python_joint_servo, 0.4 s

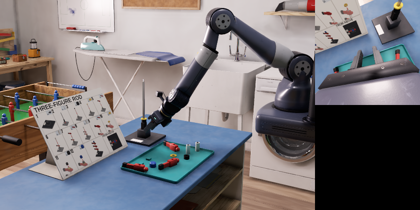R joints -37 65 83 -95 29 -53, 591 267 862, 69 -8 -72, -8 -100 4, 32. Torso joints 588. Base. Camera -308 1640 1407, 51 -82 -26, -85 -53 0
arm.servo_j([-0.644, 1.136, 1.443, -1.659, 0.500, -0.921])
arm.gripper.move(0.032)
torso.move(0.588)
base.move(0.000, 0.000, 0.000)

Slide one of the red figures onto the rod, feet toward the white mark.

arm.servo_j([-0.807, 1.219, 1.336, -1.586, 0.518, -0.953])
